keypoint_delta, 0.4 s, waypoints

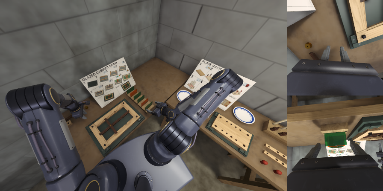R 71 703 391, -58 57 58, -71 0 -70, 98. L -466 711 314, 0 100 0, 29 0 -96, 32. Base. Camera 768, 0 81 58, 100 0 0

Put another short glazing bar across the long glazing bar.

R500500500 L368519550520501514477500488
